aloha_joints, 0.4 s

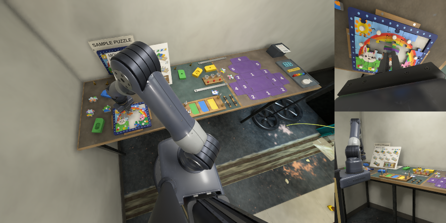R joints -46 50 82 -1 48 7, 414 349 61, 0 -1 -100, 63 -78 0, 10. Torso joints 524. Base. Camera 25 145 732, 46 -7 -88, -15 -99 0
[-0.797, 0.871, 1.436, -0.013, 0.833, 0.126, 0.09, 0.524, 0.000, 0.000, 0.000]

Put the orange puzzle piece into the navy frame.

[-0.797, 0.898, 1.435, -0.014, 0.806, 0.126, 0.06, 0.524, 0.000, 0.000, 0.000]
